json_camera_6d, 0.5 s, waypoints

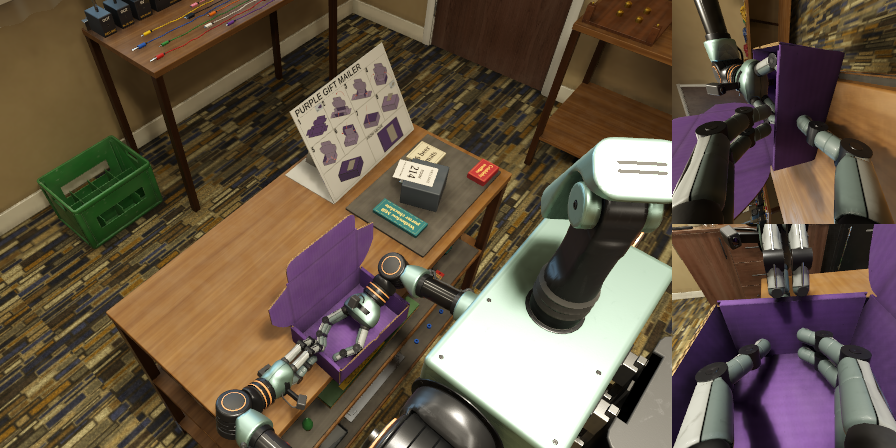R -12 287 1267, -65 76 -8, -70 -55 45, 29, tips 0 -24 146, 12 22 147, -12 23 147. L -50 289 1225, 63 -33 70, -21 80 57, 28, tips 0 23 146, 12 -22 146, -12 -22 146. Base. Camera 2010, 0 -64 -77
{"right": {"position": [-0.012, 0.287, 1.267], "rotation": [-0.298, -0.350, -0.888, -0.700, -0.552, 0.453], "gripper": 0.029, "thumb": [0.000, -0.024, 0.146], "index": [0.012, 0.022, 0.147], "middle": [-0.012, 0.023, 0.147]}, "left": {"position": [-0.050, 0.289, 1.225], "rotation": [0.749, 0.505, -0.428, -0.212, 0.796, 0.567], "gripper": 0.028, "thumb": [0.000, 0.023, 0.146], "index": [0.012, -0.022, 0.146], "middle": [-0.012, -0.022, 0.146]}, "base": [0.000, 0.000, 0.000]}

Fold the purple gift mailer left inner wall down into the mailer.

{"right": {"position": [-0.002, 0.275, 1.276], "rotation": [-0.297, -0.350, -0.889, -0.707, -0.545, 0.450], "gripper": 0.035, "thumb": [0.000, -0.030, 0.148], "index": [0.012, 0.020, 0.148], "middle": [-0.012, 0.023, 0.147]}, "left": {"position": [-0.045, 0.285, 1.229], "rotation": [0.752, 0.507, -0.421, -0.213, 0.792, 0.573], "gripper": 0.026, "thumb": [0.000, 0.022, 0.147], "index": [0.012, -0.022, 0.147], "middle": [-0.012, -0.022, 0.147]}, "base": [0.000, 0.000, 0.000]}
